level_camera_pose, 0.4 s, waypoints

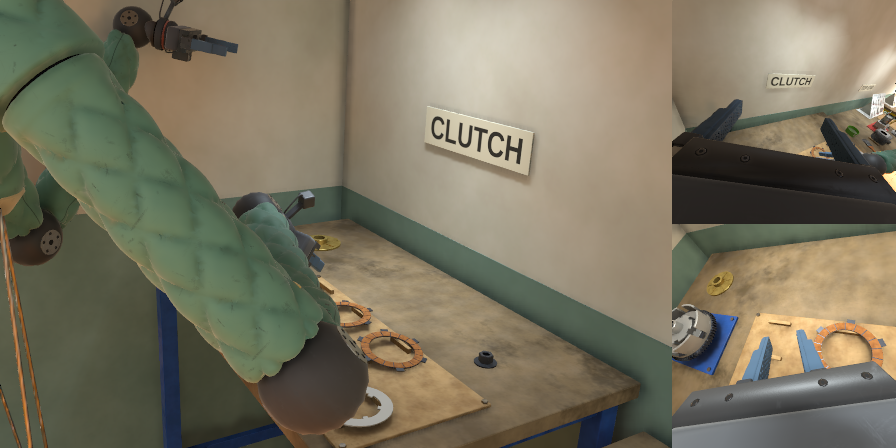R -35 495 1272, 42 62 66, 80 9 -59, 35. L -234 118 1559, 98 18 -6, -6 -2 -100, 110. Camera 1416, 1 31 95, 100 -4 0
R491624568542562566580509441035 L442529640598518494494498400110

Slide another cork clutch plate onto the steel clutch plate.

R497635559541562567581509442035
